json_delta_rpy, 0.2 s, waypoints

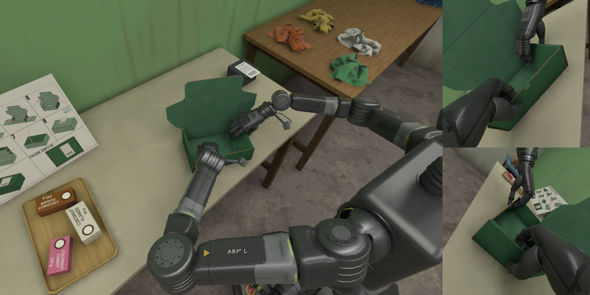R 546 15 822, 16 17 -97, 14 97 20, 43, tips 15 21 124, 21 80 125, 4 79 125, -12 77 122, -28 78 109. L 494 195 833, 9 -6 -99, -84 53 -11, 0, tips 17 -45 123, 22 -58 125, 3 -53 125, -12 -50 121, -28 -52 110. Base. Camera 62 534 1644, 46 -40 -79, -55 -83 10

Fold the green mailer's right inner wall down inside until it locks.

{"right": {"position": {"x": 2.7, "y": -1.6, "z": -7.5}, "rotation": {"roll": -3.2, "pitch": -0.8, "yaw": -0.5}, "grip": 0.26, "thumb": {"thumb_x": 0.0, "thumb_y": 4.3, "thumb_z": -1.0}, "index": {"index_x": 0.0, "index_y": -5.0, "index_z": -1.0}, "middle": {"middle_x": 0.0, "middle_y": -3.0, "middle_z": -1.0}, "ring": {"ring_x": 0.0, "ring_y": -0.6, "ring_z": 0.0}, "little": {"little_x": 0.0, "little_y": -2.4, "little_z": 0.0}}, "left": {"position": {"x": -2.5, "y": 0.5, "z": -12.7}, "rotation": {"roll": 0.4, "pitch": 0.9, "yaw": 0.1}, "thumb": {"thumb_x": 4.7, "thumb_y": -37.0, "thumb_z": -23.5}, "index": {"index_x": -2.0, "index_y": 22.3, "index_z": -10.4}, "middle": {"middle_x": 1.8, "middle_y": 10.7, "middle_z": -5.0}, "ring": {"ring_x": 0.7, "ring_y": 3.4, "ring_z": -1.6}, "little": {"little_x": -0.1, "little_y": -0.4, "little_z": 0.0}}}
